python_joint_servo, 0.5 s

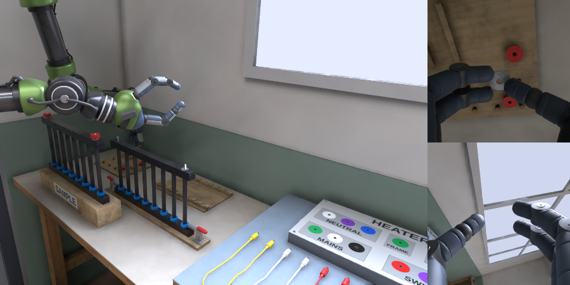R joints 0 -48 141 0 -28 0, 404 -222 473, 97 0 25, -25 0 97, 30, tips 0 -24 146, 12 23 147, -12 23 147. L joints 46 6 75 31 -99 56, 384 466 96, 2 8 -100, 23 -97 -8, 9, tips 0 14 129, 12 -13 131, -12 -12 130. Torso joints 801. Base. Camera 233 -933 619, 34 88 -34, 94 -34 3
right.servo_j([0.005, -0.840, 2.462, 0.002, -0.492, -0.002])
right.gripper.move(0.030)
right.move_thumb(0.000, -0.024, 0.146)
right.move_index(0.012, 0.023, 0.147)
right.move_middle(-0.012, 0.023, 0.147)
left.servo_j([0.805, 0.104, 1.311, 0.538, -1.734, 0.983])
left.gripper.move(0.009)
left.move_thumb(0.000, 0.014, 0.129)
left.move_index(0.012, -0.013, 0.131)
left.move_middle(-0.012, -0.012, 0.130)
torso.move(0.801)
base.move(0.000, 0.000, 0.000)

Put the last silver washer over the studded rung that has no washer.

right.servo_j([0.005, -0.840, 2.462, 0.005, -0.492, -0.005])
left.servo_j([0.659, 0.040, 1.758, 0.489, -1.830, 1.235])
left.gripper.move(0.000)
left.move_thumb(0.000, 0.010, 0.127)
left.move_index(0.012, -0.009, 0.129)
left.move_middle(-0.012, -0.009, 0.129)
